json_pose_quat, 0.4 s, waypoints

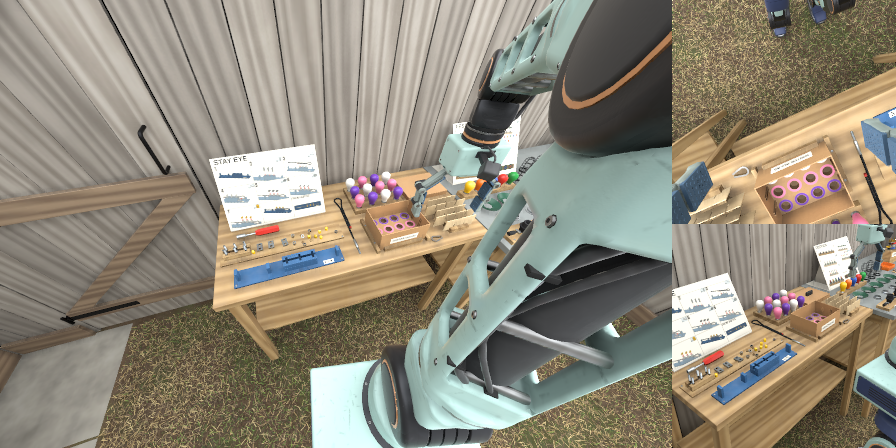R 362 -182 351, 0 0 -100, 0 100 0, 138. Base. Camera 0 126 725, 68 -8 -73, -12 -99 0
{"arm": {"position": [0.362, -0.182, 0.351], "rotation": [0.000, 0.000, -1.000, 0.000], "gripper": 0.138}, "base": [0.000, 0.000, 0.000]}

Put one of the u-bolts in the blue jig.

{"arm": {"position": [0.362, -0.182, 0.352]}, "base": [-0.002, 0.010, 0.032]}
